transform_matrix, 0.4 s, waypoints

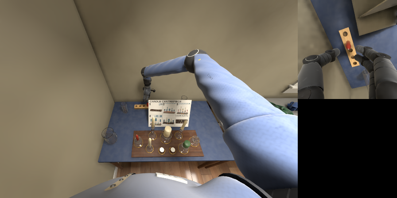R 901 4 156, 0 0 -100, -93 37 0, 44, tips 0 -34 176, 15 33 178, -15 33 178. Base. Camera 139 -4 983, 68 -1 -74, -1 -100 0
matrix: -0.368 -0.930 -0.003 0.901 -0.930 0.368 0.003 0.004 -0.002 0.004 -1.000 0.156; gripper: 0.044; thumb: 0.000 -0.034 0.176; index: 0.015 0.033 0.178; middle: -0.015 0.033 0.178
base: 0.000 0.000 0.000

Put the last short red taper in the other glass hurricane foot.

matrix: -0.368 -0.930 -0.022 0.900 -0.930 0.367 0.006 0.003 0.003 0.023 -1.000 0.134; gripper: 0.022; thumb: 0.000 -0.022 0.176; index: 0.015 0.021 0.178; middle: -0.015 0.021 0.178
